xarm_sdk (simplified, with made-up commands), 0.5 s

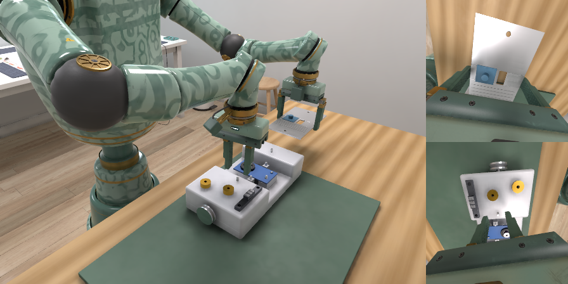R 437 -144 128, 0 0 -100, -98 18 0, 36. L 543 159 118, 0 -1 -100, 94 -34 0, 106. Base. Camera 561 -682 513, -28 82 -51, 95 32 0
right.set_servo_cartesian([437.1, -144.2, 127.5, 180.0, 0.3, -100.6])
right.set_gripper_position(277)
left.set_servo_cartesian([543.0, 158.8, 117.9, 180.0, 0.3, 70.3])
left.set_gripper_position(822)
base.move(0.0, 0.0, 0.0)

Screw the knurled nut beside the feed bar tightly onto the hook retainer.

right.set_servo_cartesian([429.4, -185.2, 129.8, 179.8, 0.1, -75.4])
left.set_servo_cartesian([543.0, 158.8, 118.5, 179.9, 0.3, 70.4])
left.set_gripper_position(734)
